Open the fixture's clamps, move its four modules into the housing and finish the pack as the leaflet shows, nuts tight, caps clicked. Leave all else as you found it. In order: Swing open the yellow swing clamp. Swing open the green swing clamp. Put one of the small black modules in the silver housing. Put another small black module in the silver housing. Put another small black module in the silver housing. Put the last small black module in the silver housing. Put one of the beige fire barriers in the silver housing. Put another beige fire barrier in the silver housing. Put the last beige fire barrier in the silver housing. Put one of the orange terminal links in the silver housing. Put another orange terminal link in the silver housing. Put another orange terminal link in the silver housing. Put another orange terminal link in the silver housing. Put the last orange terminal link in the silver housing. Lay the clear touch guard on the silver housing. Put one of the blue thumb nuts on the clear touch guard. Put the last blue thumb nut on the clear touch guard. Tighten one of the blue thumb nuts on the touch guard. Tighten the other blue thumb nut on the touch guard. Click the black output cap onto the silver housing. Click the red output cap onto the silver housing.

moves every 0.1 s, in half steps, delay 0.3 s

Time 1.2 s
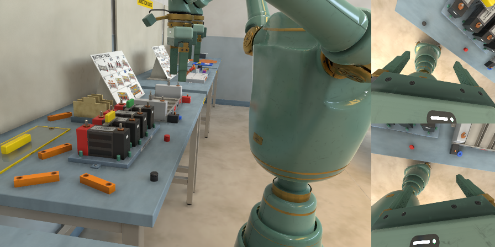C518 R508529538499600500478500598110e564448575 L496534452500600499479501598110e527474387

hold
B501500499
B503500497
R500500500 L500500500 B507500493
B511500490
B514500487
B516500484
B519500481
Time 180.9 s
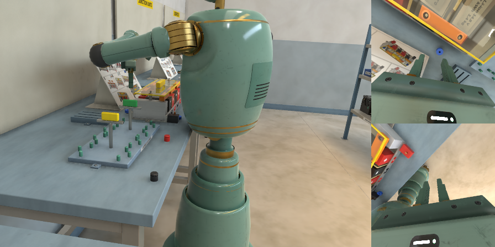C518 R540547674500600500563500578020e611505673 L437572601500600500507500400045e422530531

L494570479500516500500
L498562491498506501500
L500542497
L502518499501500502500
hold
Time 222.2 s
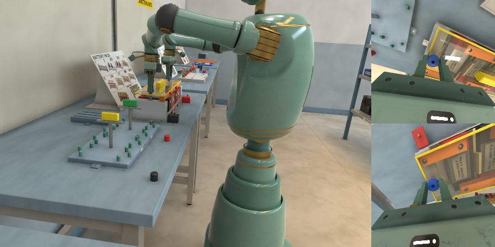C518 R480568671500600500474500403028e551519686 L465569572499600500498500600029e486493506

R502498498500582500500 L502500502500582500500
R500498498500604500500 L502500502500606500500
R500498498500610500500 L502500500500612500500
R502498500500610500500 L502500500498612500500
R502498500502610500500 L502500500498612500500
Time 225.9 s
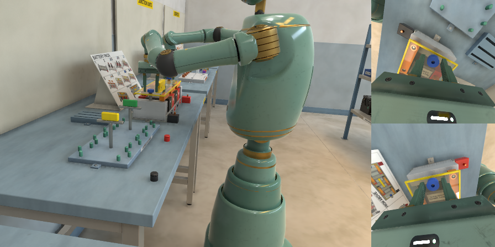C518 R480568671500600500599500485040e551505686 L465569573499600500401499487040e487530505

R502500500500392500500 L500496500500394500500
R502498500500390500500 L500498498502392500500
R502498500500392500500 L500498498502392500500
R500500500500392500500 L502498500500392500500
R500500502500392500500 L502498500500392500500
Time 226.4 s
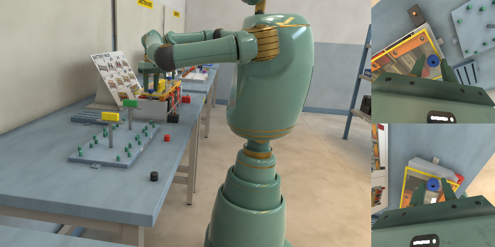C518 R480568671500600500580500560040e551508687 L465569573499600499439499421040e485522504

R502500500500392500500 L500498500502392500500
R502498500500392500500 L500498500502390500500
R502498500500392500500e500504500 L502498500500392500500
R500500500500392500500 L502498500500392500500
R500500498500392500500 L500498500502392500500
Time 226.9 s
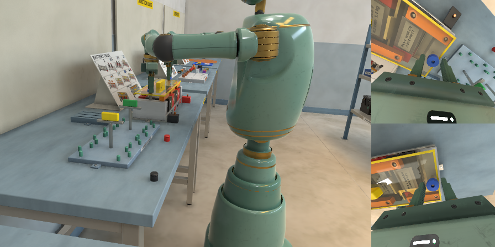C518 R480568671499600500488499599040e551512687 L465569573499600500538500407040e484514503

R502500498500392500500 L500498500502392500500
R500498500500392502500 L502498500502392498500
R500498500500390502500 L502498500500392498500
R502498500500390500500 L502498500500392500500
R502498500500392500500 L500498500500392500500
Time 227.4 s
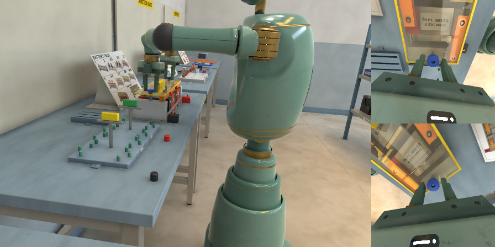C518 R480568671499600500408499540040e552514687 L465569573500600500599500486040e484506503

R500498500500392500500 L500500500502392500500
R500500498500392500500 L500500500502392500500
R502500498500392500500 L502498500502392500500
R502498500500392502477e500506500 L502496500502392500477
R500498500500420502500 L502498500500422500500
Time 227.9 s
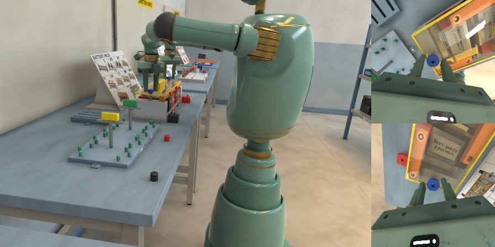C518 R480568671499600499420499441040e551518686 L465569573499600500562500579040e485498505

R500498500500464500500 L500498500500466500500
hold
hold
R500498500500530500500 L502498502500530500500
R500500500500576500500 L502498502500574500500
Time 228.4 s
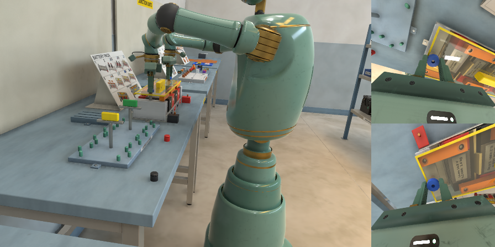C518 R480568671499600499475499403029e551519686 L465569572499600500499500600028e486493506

R500500500500602500500 L502500502500602500500
R500500500500608500500 L502500502498610500500
R500500500502610500500 L502500502498612500500
R500500500502610500500 L502500500498612500500
R500500500500610500500 L502500500498612500500
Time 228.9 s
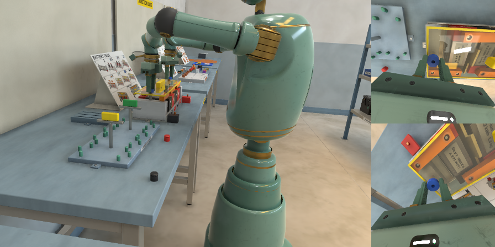C518 R480568671499600499426499433029e552517687 L465569572499600500553500585028e485499504

R502500500500610500500 L502500500498610500500
R502500502500610500500 L502500500498610500500
R502500500500608500500 L502500500498612500500
R502500500500608500500e498482500 L502500500500612500500
R502500500500610500500 L502500500500612500500
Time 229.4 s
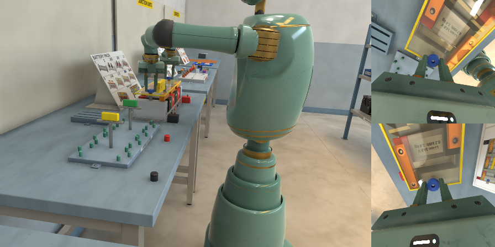C518 R480568671498600500405498531029e552515687 L465569573500600500600500497028e484508503

R502500500500610500500 L502500500500612500500
R502500500500608500500 L502500500500610500500
R502500500500608500500 L502500498500610500500
R502500500500608500500 L502500498500610500500
R502500500500608500500 L502500498498610500500
